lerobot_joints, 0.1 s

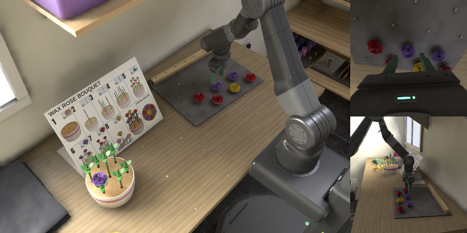R joints 10 49 87 0 44 -18, 550 -153 906, 0 0 -100, 13 -99 0, 60. Torso joints 525. Base. Camera -121 824 1988, 45 -47 -76, -72 -69 0
{"j1.pos": 10.1, "j2.pos": 49.2, "j3.pos": 86.7, "j4.pos": 0.3, "j5.pos": 43.9, "j6.pos": -18.0, "grip.pos": 55, "t1.pos": 525.3, "forward.pos": 0.0, "left.pos": 0.0, "turn_left.pos": 0.0}

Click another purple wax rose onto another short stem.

{"j1.pos": 9.9, "j2.pos": 50.4, "j3.pos": 87.2, "j4.pos": 0.4, "j5.pos": 42.3, "j6.pos": -17.8, "grip.pos": 55, "t1.pos": 525.3, "forward.pos": 0.1, "left.pos": 0.0, "turn_left.pos": 0.0}
